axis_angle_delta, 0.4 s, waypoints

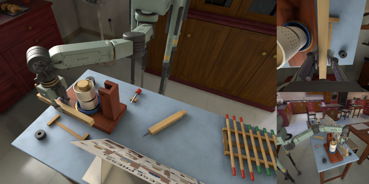R 866 -121 941, 1 0 -100, 100 -6 1, 23. Base. Camera 1126 335 1518, -62 -25 -75, -41 91 3

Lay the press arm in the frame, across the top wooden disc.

position: -6.5 1.8 13.7; rotation: -0.06 0.32 0.94 2.0; gripper: 1.3
base: 0.0 0.0 0.0
